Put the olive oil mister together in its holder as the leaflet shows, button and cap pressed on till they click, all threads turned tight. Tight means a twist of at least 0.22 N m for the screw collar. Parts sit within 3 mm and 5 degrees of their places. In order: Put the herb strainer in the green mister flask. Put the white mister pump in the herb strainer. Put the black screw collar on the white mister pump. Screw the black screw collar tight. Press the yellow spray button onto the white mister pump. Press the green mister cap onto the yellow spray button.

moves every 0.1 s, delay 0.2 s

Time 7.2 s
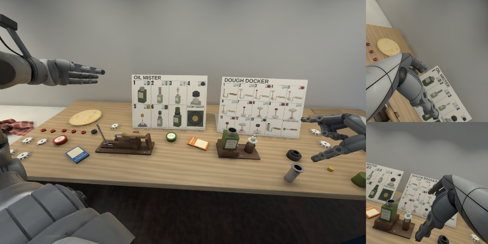C537 R593566320460576551521453586072t509490633i517608636m506547581r489544571e648542194 L422530366575524562567468432104t509510633i525388635m506387635r489387631e365585298

R529539482481523517500
R520530484486517512500
R513520488490511507500
R506510493495506503500
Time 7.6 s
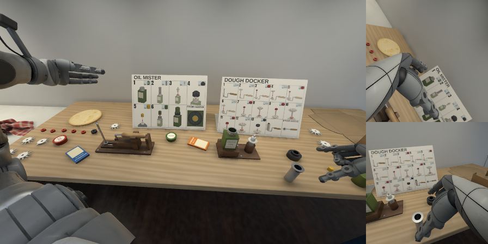C537 R607585313453577543561492579072t509490633i517608636m506547581r489544571e647542188 L422529366575524562567468432104t509510633i525388635m506387635r489387631e365585298

hold
hold
R500499499
hold
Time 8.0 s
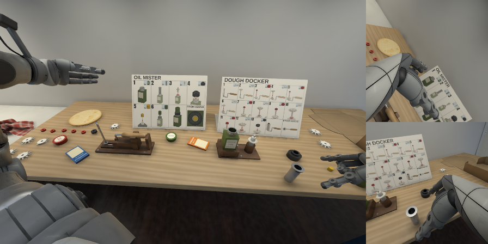C537 R609589311453577542567500574072t509490633i517608636m506547581r489544571e647542187 L422529366575524562567468432104t509510633i525388635m506387635r489387631e365585298

hold
hold
R500498498
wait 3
R500500500t501505501i499500500
R499501500t501508501i499496500
R497503501t502510501i500493500
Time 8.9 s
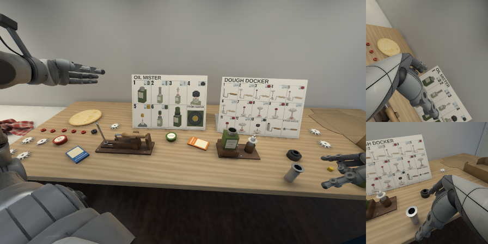C537 R609588311453578542567500575071t509490633i517608636m506547581r489544571e647541187 L422529366575524562567468432104t509510633i525388635m506387635r489387631e365585298

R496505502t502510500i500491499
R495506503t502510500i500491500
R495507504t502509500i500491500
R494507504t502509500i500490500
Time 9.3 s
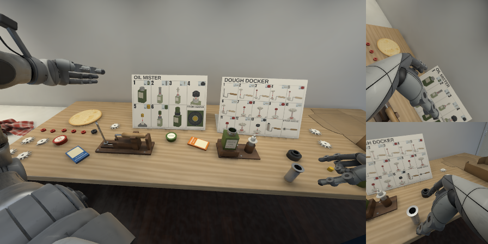C537 R608590312453578542567500575053t511503634i516598636m506547581r489544571e647544189 L422529366575524562567468432104t509510633i525388635m506387635r489387631e365585298

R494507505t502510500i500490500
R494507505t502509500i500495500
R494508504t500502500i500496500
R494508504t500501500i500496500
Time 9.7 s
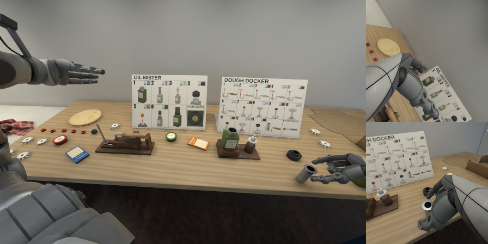C537 R606593314453578542567500575035t513515634i516586636m506547580r489544571e648548193 L422529366575524562567468432104t509510633i525388635m506387635r489387631e365585298

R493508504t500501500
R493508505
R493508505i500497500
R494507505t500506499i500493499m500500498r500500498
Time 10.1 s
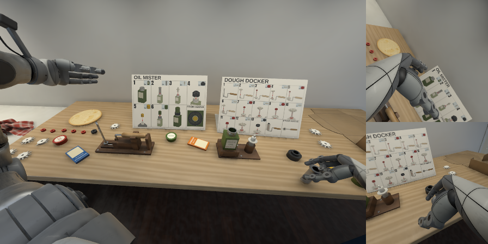C537 R603597317453578542567500575031t513518634i516582636m506547580r489544571e648552196 L422529366575524562567468432104t509510633i525388635m506387635r489387631e365585298

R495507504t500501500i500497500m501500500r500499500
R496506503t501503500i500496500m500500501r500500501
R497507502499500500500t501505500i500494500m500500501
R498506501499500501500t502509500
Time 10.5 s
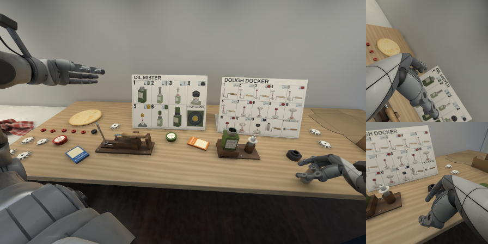C537 R601599319454578542567499575026t514521634i517578636m507547580r489543570e648556200 L422529366575524562567468432104t509510633i525388635m506387635r489387631e366585298

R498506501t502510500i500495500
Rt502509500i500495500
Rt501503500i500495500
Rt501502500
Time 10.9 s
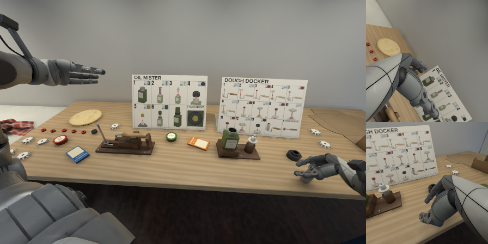C537 R600600320455579542567499574012t515531634i517571636m507547580r489543571e649556201 L422530366575524562567468432104t509510633i525388635m506387635r489387631e366585298

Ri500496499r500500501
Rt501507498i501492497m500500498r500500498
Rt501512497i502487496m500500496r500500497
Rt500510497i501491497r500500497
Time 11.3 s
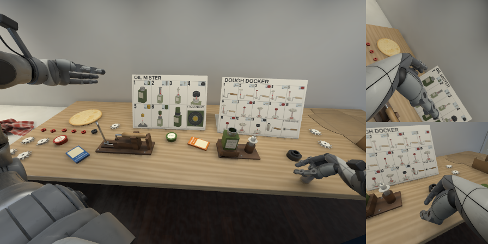C537 R600600320455579542567499575006t516534634i517565635m507547580r489543571e649556202 L422529366575524562567468432104t509510633i525388635m506387635r489387631e366585298

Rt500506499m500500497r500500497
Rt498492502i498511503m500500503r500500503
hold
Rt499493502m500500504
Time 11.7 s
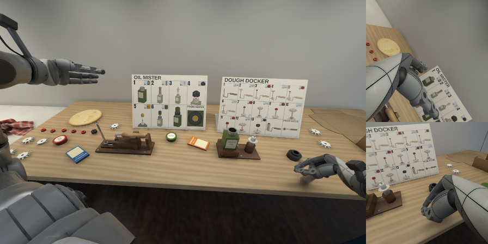C537 R600601320454579541567499575000t517543632i518556632m507547576r489543567e648556201 L422529366575524562567468432104t509510633i525388635m506387635r489387631e366585298

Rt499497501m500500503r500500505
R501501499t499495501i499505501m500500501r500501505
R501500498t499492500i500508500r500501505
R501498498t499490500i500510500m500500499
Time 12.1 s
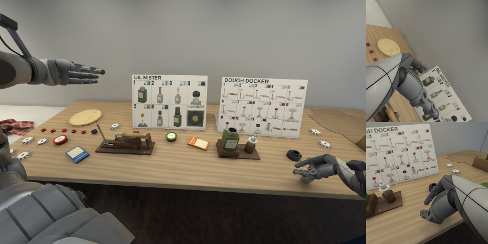C537 R600600320454579542567499575006t516534634i517566635m507547581r489543569e649556201 L422529366575524562567468432104t509510633i525388635m506387635r489387631e366585298

R500495499t498490500i500511500
R501489499t498489500i499511500
R503483498i500508500r500500499
R509481495r500500498
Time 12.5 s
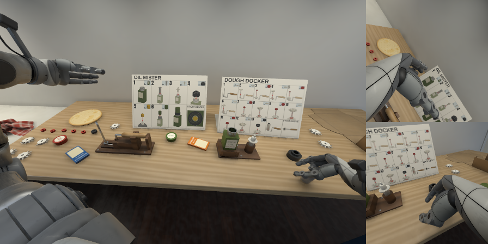C537 R600599319454578541567500574022t514524634i517577635m507547581r489544574e648555201 L422529366575524562567468432104t509510633i525388635m506387635r489387631e365585298

R517482492i500502500r500500497e499479485
R527487489e497477480
R535493487e497479474
R538496486e495482476
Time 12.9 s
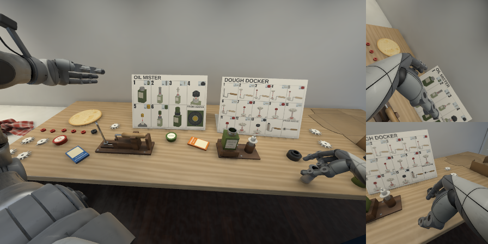C537 R604593318453578542567500574034t513516634i516585635m507547580r489544572e648549197 L422529366575524562567468432104t509510633i525388635m506387635r489387631e365585298

R535498486
R527499489
R519499492
R510499496
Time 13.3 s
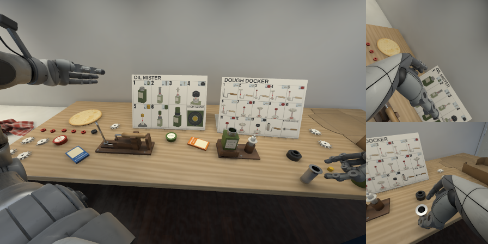C537 R619591313453578542567500575034t513516634i516586635m507547580r489544571e646540186 L422529366575524562567468432104t509510633i525388635m506387635r489387631e365585298

R504500498
hold
hold
Rt500501500
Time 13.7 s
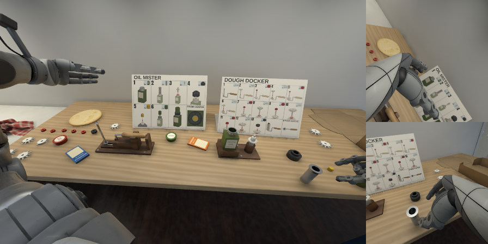C537 R623591311453578542567500575034t513516634i516586635m507547580r489544571e646539184 L422529366575524562567468432104t509510633i525388635m506387635r489387631e365585298

R498501500t501504500i500496500
R495504502
R492508505t501509499i501491499m500500497r500500498
R489511507t500501500i500499500m499500500r500499500
R487514509m500500501r500500501
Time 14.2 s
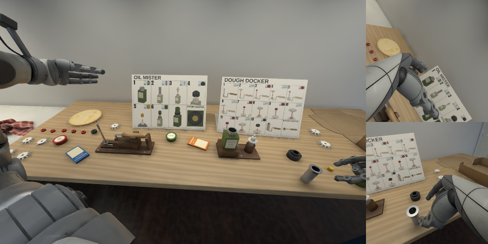C537 R622592312453578542567500575029t513520634i516582635m507547580r489544571e646541186 L422529366575524562567468432104t509510633i525388635m506387635r489387631e365585298

R486515510
R488513508
R491510506t500502500i500499500
R494506504t501506500i500495500
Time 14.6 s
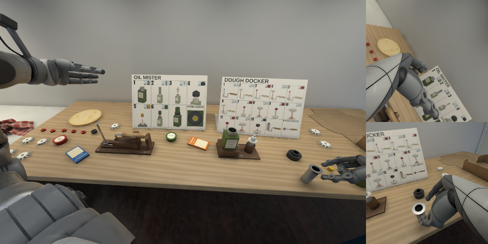C537 R617597316453578541567500575028t514521634i516581635m507547580r489544571e647547190 L422529366575525562567468432104t509510633i525388635m506387635r489387631e365585298

R496504502t502509500i500492500
Rt502510500i500490500
Rt501504500i500495500
Rt501504500i500495500
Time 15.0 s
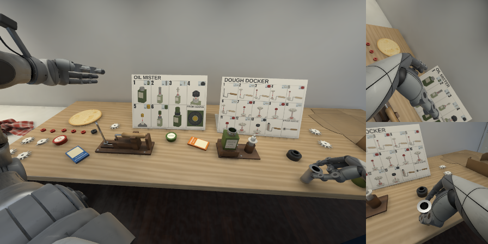C537 R615601318453578542567500575018t515527634i516576635m507547580r489544572e648551193 L422529366575524562567468432104t509510633i525388635m506387635r489387631e365585298

Rt500502499i500496499
Rt501507498i501492498m500500497r500500497
Rt500508498
Rt501509498i501493498m500500496r500500497
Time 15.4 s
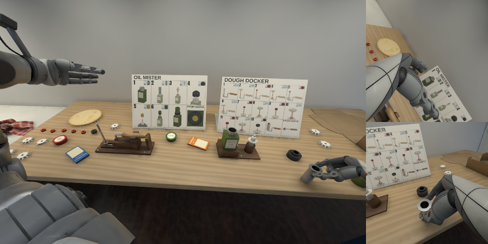C537 R615601318453578542567500574013t515530635i516572636m507547580r489544572e648551193 L422529366575524562567468432104t509510633i525388635m506387635r489387631e365585298

Rt501508498m500500497r500500497
Rt501508498m500500497r500500497
Rt501507498m500500497r500500497
hold
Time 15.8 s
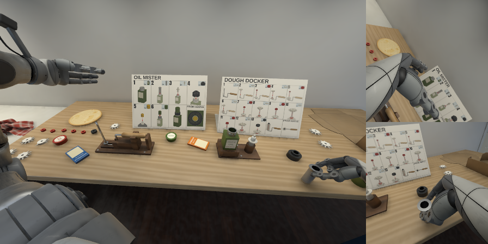C537 R615601318453578542567500574012t515531634i517571635m507547576r489544568e648551193 L422529366575524562567468432104t509510633i525388635m506387635r489387631e365585298

Rt500507499m500500497r500501497
R500497499
R500493499t501508499m500500497r500501498
R498488501500499500500
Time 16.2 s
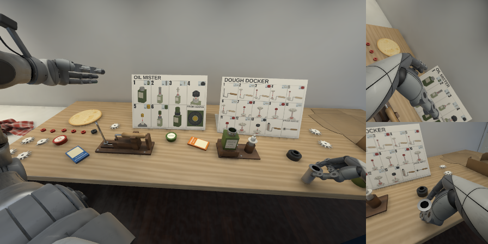C537 R615601318453578542567500574012t515531634i517571635m507547572r489545563e648551193 L422529366575524562567468432104t509510633i525388635m506387635r489387631e365585298

R494482504499498500500t501508498m500501498r500501498
R487477511498496501500e501482517
R480474518497493502500
R474473524496490502500t500508498i501492499
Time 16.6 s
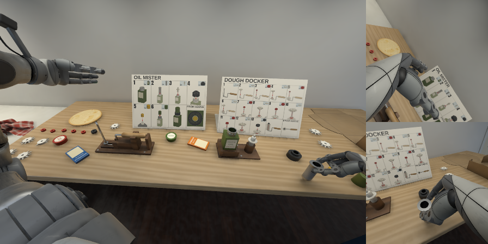C537 R612594320452578539565502576012t515531634i516571635m507548569r489546561e648546197 L422529366575524562567468432104t509510633i525388635m506387635r489387631e365585298

R468474528495488502500t500510498i501490498m500500499
R465475531495487502500t501511497i502488497r500501500
R464475533495487502500t501513496i502486496
R464476533494487502500t501515496i502485496
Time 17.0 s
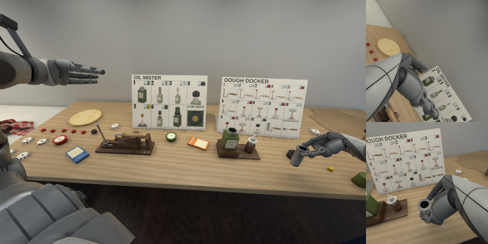C537 R601585330445579527553508584012t515531634i516571635m507548568r489546561e648541208 L422529366574525562567468432104t509510633i525388635m506387635r489387631e365585298

R463476533494487502500t501516495i502484495
R464476533495487502500t501516495e483484552
R464475533495487503500t501516495e479485553
R467477529495488503500t501516495r500500499
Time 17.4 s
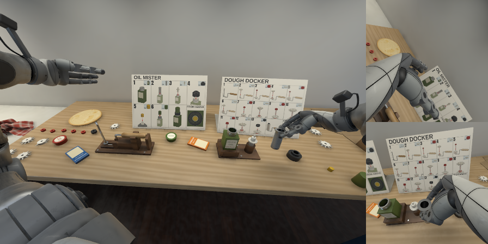C537 R583574345438578507533518593012t515532634i516571635m507548568r489547561e642533235 L422529366574525562567468433104t509510633i525388635m506387635r489387631e365585298

R470480525496490502500t501516495
R478485519497493501500t500514496i502486496
R485489512498495501500t500508498i502491498m500501499
R493494506t499506499i501493499m500501500
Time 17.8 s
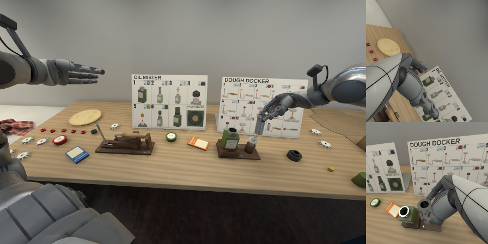C537 R572567355435576493519525595012t515532634i516571635m507548568r489547560e635530249 L422530365574525562567468433104t509510633i525388635m506387635r489387631e366585297

R498497502t500507498r500500501
R500498499501500500500t500507498i501493498m500500501
Rt500508498
Rt500507498
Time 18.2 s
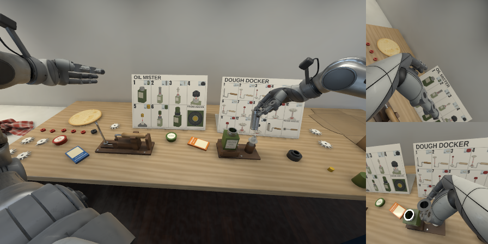C537 R569565358435575490516526595013t515531634i516571636m507549568r489547560e632529255 L422529365575524562567468432104t509510633i525388635m506387635r489387631e366585298

R497500499t500508498
R493500499500500501500t500508498
R485499500501500502500t500507498
R477499500502501502500t500507498
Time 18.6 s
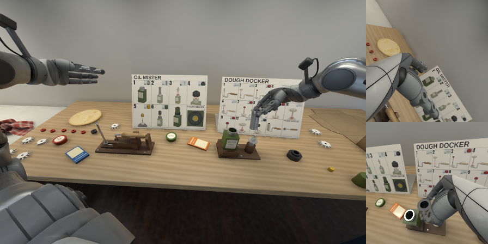C537 R567565358435575490516526595013t515531634i517571635m507549568r489547561e631530255 L422529365575524562567468432104t509510633i525388635m506387635r489387631e365585298

R471500501502501503500t500507499
R469500501502501504500t500507499e493500510
R473501501502501503500t500508499
R481500500502501502500t500508498
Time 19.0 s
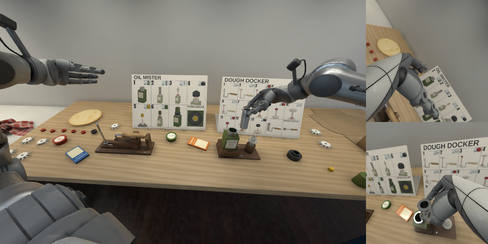C537 R556565359432573492516525596013t515531634i517571635m507549568r489547561e629530259 L422529365575524562567468432104t509510633i525388635m506387635r489387631e366585298

R490501499t500508498
R496505498t500508498
R499508498t500507498
R500508499t500507498
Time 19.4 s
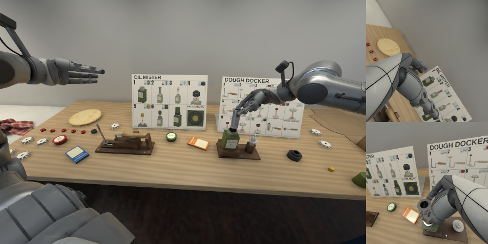C537 R551566359431572494516523596013t515531634i517571635m507549568r489547561e628530260 L422529365575524562567468432104t509510633i525388635m506387635r489387631e366585298

R501506499t500507498
R501503500t500507498
R501501499503500500500t500507498
R500500496507500499500t500507498
